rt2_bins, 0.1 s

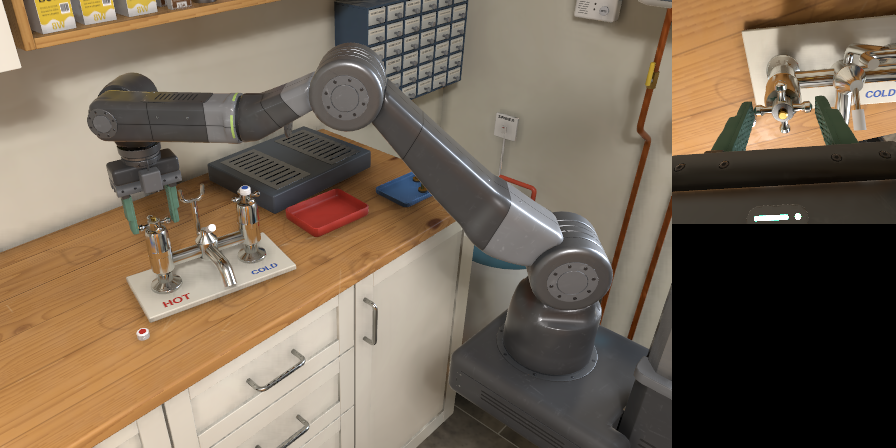R 639 397 158, 0 0 -100, -19 -98 0, 63. Camera -264 785 708, 63 -58 -52, -68 -73 -2

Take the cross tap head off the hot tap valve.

0 128 128 128 128 128 128 143
